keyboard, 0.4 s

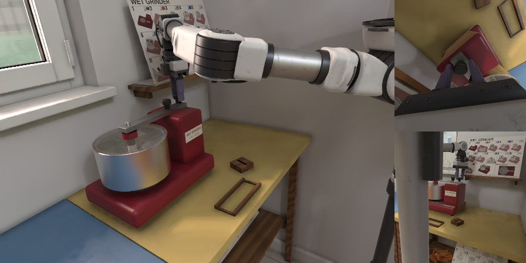R -84 227 878, 0 100 0, 44 0 -90, 39. Base. Camera 498, -3 38 92, 100 8 0

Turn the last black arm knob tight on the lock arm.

> a1 f1 q48
